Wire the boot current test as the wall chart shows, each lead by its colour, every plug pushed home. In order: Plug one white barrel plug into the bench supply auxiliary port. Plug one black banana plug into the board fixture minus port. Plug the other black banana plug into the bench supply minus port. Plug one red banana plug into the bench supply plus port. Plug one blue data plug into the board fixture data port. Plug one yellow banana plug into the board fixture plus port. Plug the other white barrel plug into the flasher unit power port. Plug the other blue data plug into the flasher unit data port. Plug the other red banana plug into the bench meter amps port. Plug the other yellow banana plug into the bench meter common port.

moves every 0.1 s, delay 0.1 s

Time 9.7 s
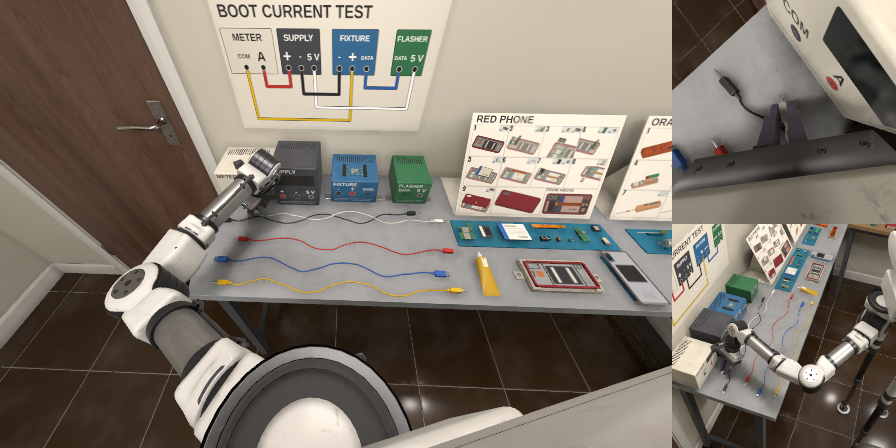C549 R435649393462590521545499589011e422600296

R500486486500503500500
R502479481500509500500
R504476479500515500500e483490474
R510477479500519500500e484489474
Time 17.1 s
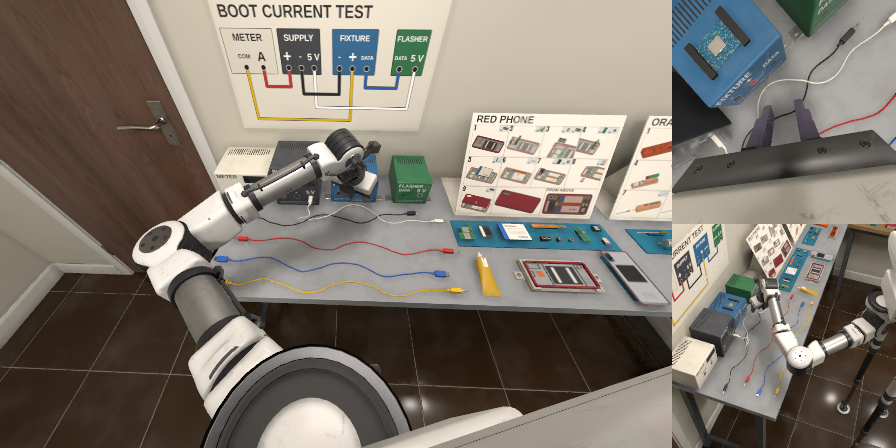C549 R522627384525590536583499445030e432590311

R556506503501517500500e533500527
R555507503501518500500
R552508505500517500500
R547509507500515500500
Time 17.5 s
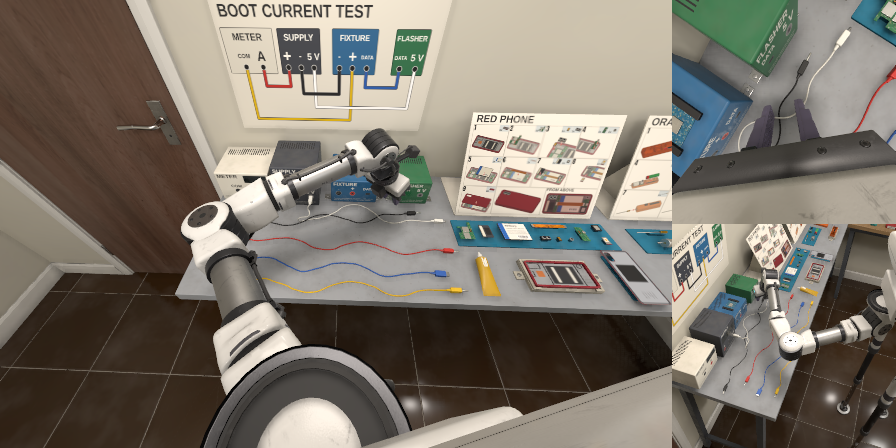C549 R546630385533590529566500425030e446590322

R539511508500513500500e531502516
R530511507500511499500
R522509507501508499500
R512506504
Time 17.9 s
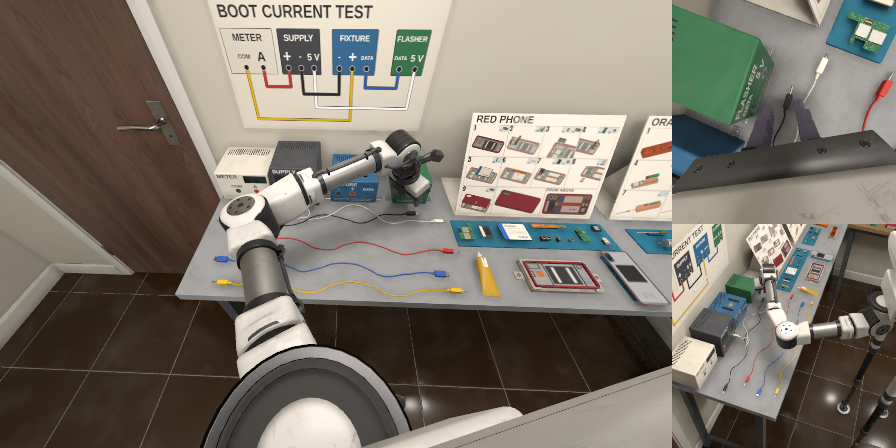C549 R561634388538590522552500414030e459592329

R505502501500501500500
hold
hold
R498509500500502500500
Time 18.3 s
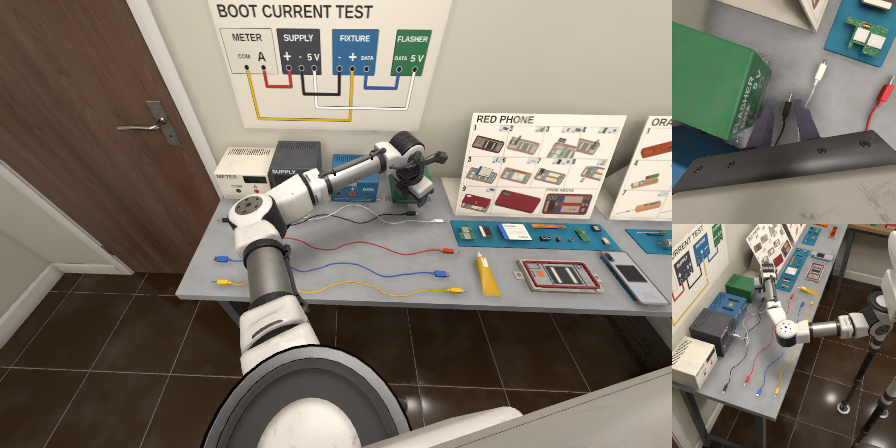C549 R564635389538590521550500413030e462593331

R497520500500503499500
R497525500500503499500
R498525499499503499500e498511497
R500520499
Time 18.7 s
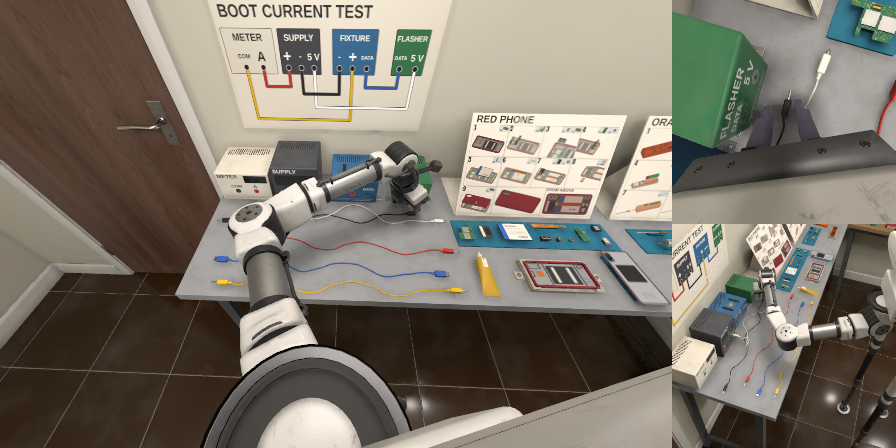C549 R563643389540590520546499411030e461597329

R500516500500501500500
R500509500
hold
hold
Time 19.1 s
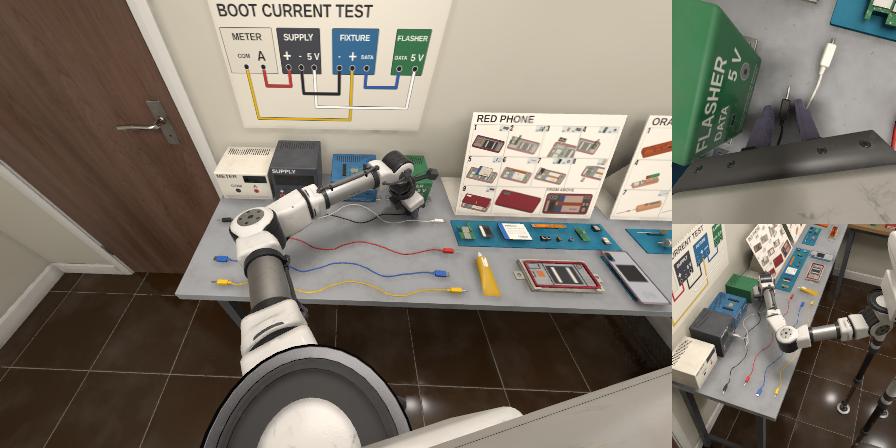C549 R563649389540590519545499411030e461600329

hold
R500500500500500500470
hold
hold
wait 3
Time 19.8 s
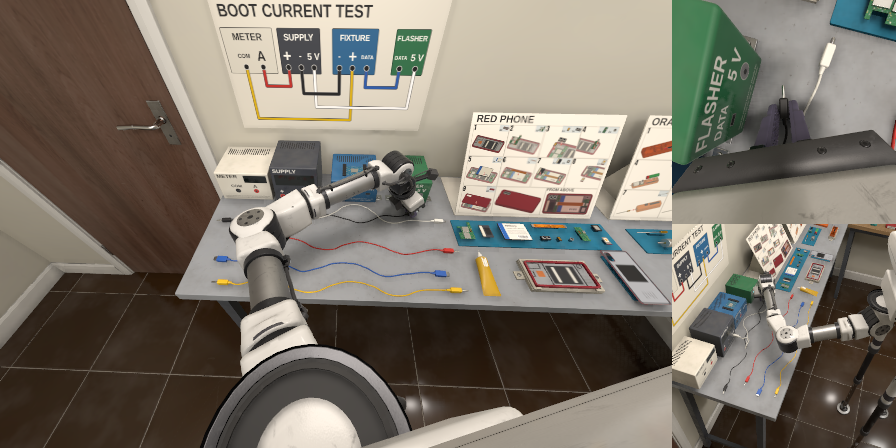C549 R563649389540590519545499411012e461600329

hold
hold
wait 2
R500493494500499500500
R499485488500497500500
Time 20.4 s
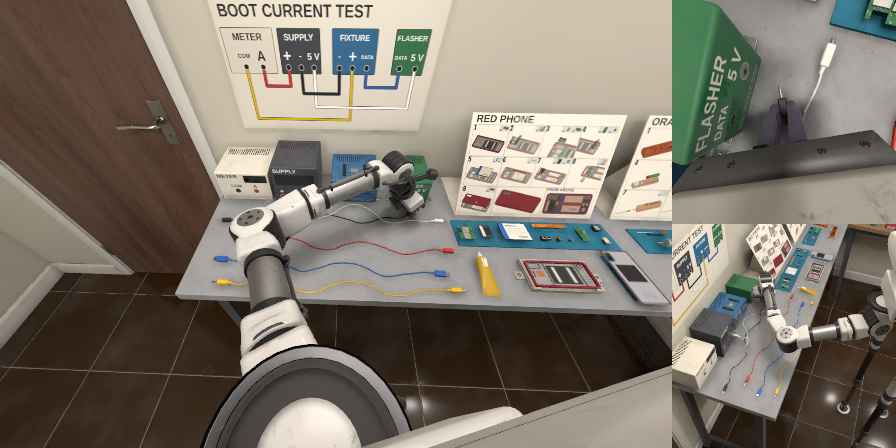C549 R563649388540590519545499411011e461600329

R496477482500492500500
R491473480500487500500
R480474480500484501500e478486492
R469478483500482501500e473487488
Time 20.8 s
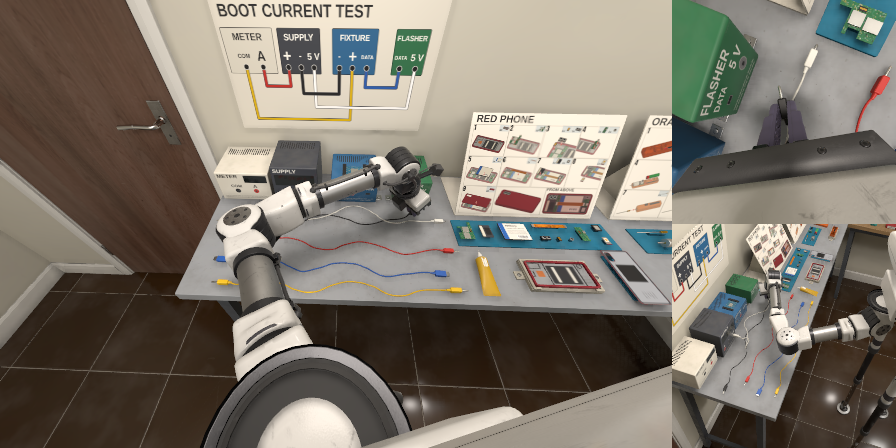C549 R560639381537589525557499418011e456597327

R460486490500481500500e471493484
R455495497500481500500e470498481
R452500502500482500500e472500480
R452501503499482501500e474500480
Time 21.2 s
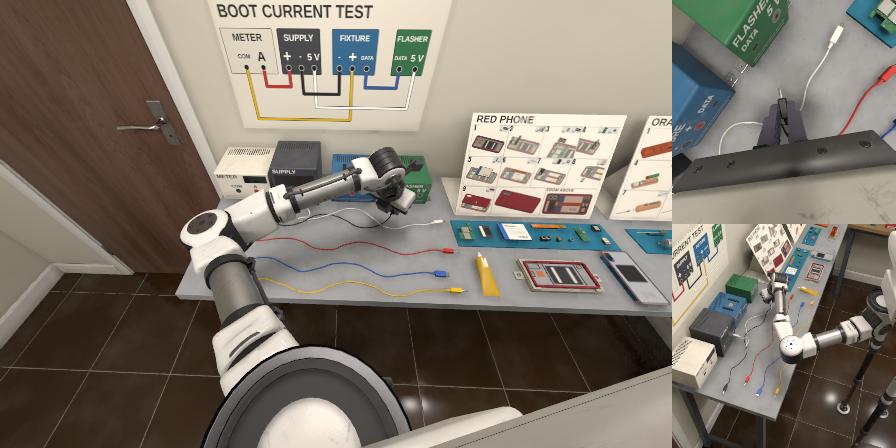C549 R542634377529589534577499437011e444594321

R452501502499482501500e477501480
R453502502500482501500e476502478
R452502503500481500500e478502478
R452503504500481500500e481502479
